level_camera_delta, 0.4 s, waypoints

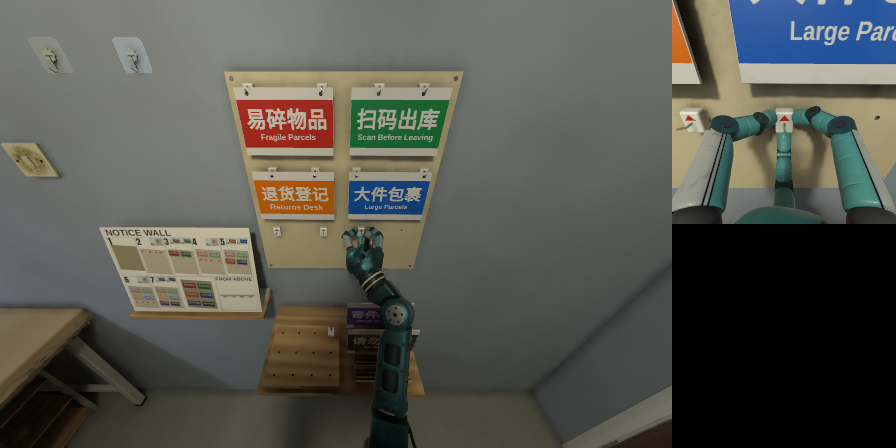R 72 377 525, 1 -3 100, 87 50 1, 19, tips 0 -18 151, 16 10 152, -15 9 151. Base. Head 86 33. Camera 734, 0 55 84, 100 0 0

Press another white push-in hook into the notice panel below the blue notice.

R500499494500501500486t500516492i480488487m520489488 B500500500
